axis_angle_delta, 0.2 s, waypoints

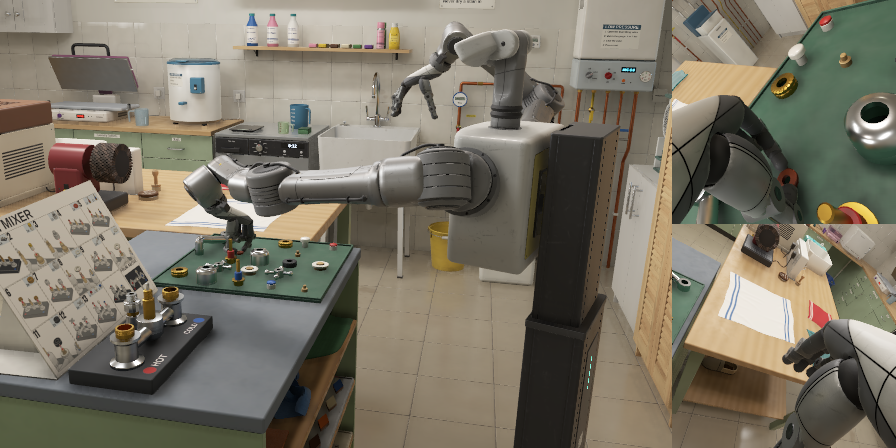R 445 -401 1237, 0 0 -100, 100 0 0, 104, tips 9 -10 133, 25 112 135, 7 113 135, -11 113 131. L 757 29 874, 0 0 -100, 17 99 0, 7, tips 17 -33 122, 18 -66 123, 7 -47 79, -11 -43 70. Base. Camera -352 1361 1464, 49 -82 -28, -86 -52 2

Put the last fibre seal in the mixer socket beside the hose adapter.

right position: 0.0 0.0 0.0; rotation: -0.64 -0.76 0.05 0.1
left position: 0.0 0.0 1.7; rotation: -0.08 0.84 -0.54 0.6; gripper: 0.0; thumb: 0.1 -0.6 -0.2; index: 0.1 0.4 -0.2; middle: 0.0 0.0 -0.6; ring: 0.0 0.0 -0.4
base: 0.0 0.0 0.0
